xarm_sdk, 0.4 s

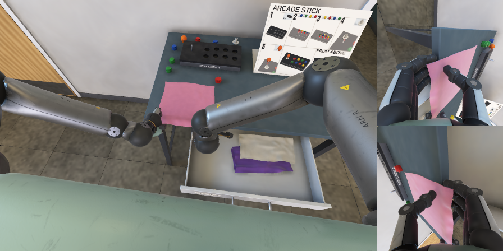R 522 -13 814, 71 0 -71, -71 1 -71, 17, tips 0 -17 145, 23 15 147, 0 18 147, -23 18 147. L 517 194 811, 70 -1 -71, 71 -1 70, 14, tips 0 15 144, 23 -16 146, 0 -16 147, -23 -15 146. Base. Head 8 60. Camera 121 11 1477, 49 7 -87, 14 -99 0
right.set_servo_cartesian([521.9, -12.7, 813.7, -135.1, 0.4, -90.4])
right.set_gripper_position(113)
right.move_thumb(0.0, -16.8, 145.0)
right.move_index(23.0, 15.5, 146.6)
right.move_middle(0.0, 17.7, 146.9)
right.move_ring(-23.0, 18.3, 146.5)
left.set_servo_cartesian([517.3, 193.8, 810.7, 135.3, 0.0, 89.1])
left.set_gripper_position(92)
left.move_thumb(0.0, 15.4, 144.1)
left.move_index(23.0, -16.1, 146.1)
left.move_middle(0.0, -15.8, 146.5)
left.move_ring(-23.0, -14.8, 146.3)
base.move(0.0, 0.0, 0.0)
head.move(8.0, 59.9)

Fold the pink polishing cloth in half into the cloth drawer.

right.set_servo_cartesian([522.0, -12.7, 813.9, -135.1, 0.4, -90.4])
right.set_gripper_position(78)
right.move_thumb(0.0, -15.4, 144.8)
right.move_index(23.0, 13.6, 146.4)
right.move_middle(0.0, 13.8, 146.7)
right.move_ring(-23.0, 14.5, 146.4)
left.set_servo_cartesian([516.6, 194.1, 810.0, 135.3, 0.0, 89.1])
left.set_gripper_position(81)
left.move_thumb(0.0, 15.5, 144.8)
left.move_index(23.0, -14.6, 146.2)
left.move_middle(0.0, -13.6, 146.1)
left.move_ring(-23.0, -13.0, 146.3)
base.move(0.0, -0.2, 0.0)
head.move(7.9, 59.7)
